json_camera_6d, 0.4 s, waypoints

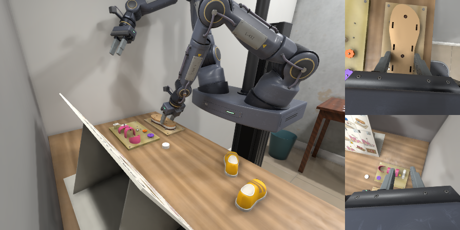R -255 -283 754, -33 93 -16, -84 -21 50, 35. L -28 27 883, -33 66 68, 79 -20 58, 54. Base. Camera 1173, 2 -93 -37
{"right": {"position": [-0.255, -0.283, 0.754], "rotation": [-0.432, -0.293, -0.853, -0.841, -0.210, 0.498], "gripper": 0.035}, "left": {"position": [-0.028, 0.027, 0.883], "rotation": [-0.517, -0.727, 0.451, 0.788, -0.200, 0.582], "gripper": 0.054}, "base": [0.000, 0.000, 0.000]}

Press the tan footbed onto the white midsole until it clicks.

{"right": {"position": [-0.256, -0.282, 0.754], "rotation": [-0.425, -0.292, -0.857, -0.846, -0.209, 0.490], "gripper": 0.035}, "left": {"position": [-0.028, 0.028, 0.884], "rotation": [-0.518, -0.726, 0.453, 0.788, -0.199, 0.583], "gripper": 0.065}, "base": [0.000, 0.000, 0.000]}
